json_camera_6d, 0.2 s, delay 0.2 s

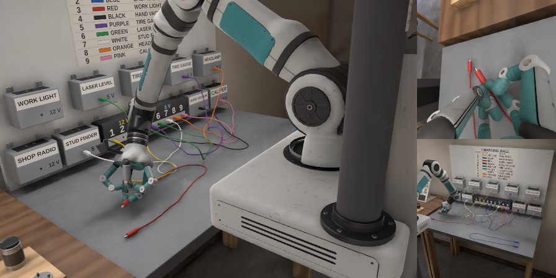R -212 160 932, -8 95 -30, 19 31 93, 14, tips 0 28 100, 25 -8 108, 8 -2 140, -8 -1 139, -25 -8 109. Base. Camera 526, -5 -93 -36
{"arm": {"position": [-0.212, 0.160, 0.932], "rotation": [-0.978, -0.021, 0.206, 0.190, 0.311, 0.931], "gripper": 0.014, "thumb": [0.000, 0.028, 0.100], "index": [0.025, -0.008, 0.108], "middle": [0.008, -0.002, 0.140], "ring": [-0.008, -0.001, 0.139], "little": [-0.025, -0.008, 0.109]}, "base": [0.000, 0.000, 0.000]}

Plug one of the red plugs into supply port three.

{"arm": {"position": [-0.205, 0.141, 0.935], "rotation": [-0.953, -0.019, 0.302, 0.285, 0.279, 0.917], "gripper": 0.000, "thumb": [0.000, 0.028, 0.100], "index": [0.025, -0.008, 0.108], "middle": [-0.003, -0.003, 0.135], "ring": [0.003, -0.003, 0.134], "little": [-0.025, -0.008, 0.109]}, "base": [0.000, 0.000, 0.000]}
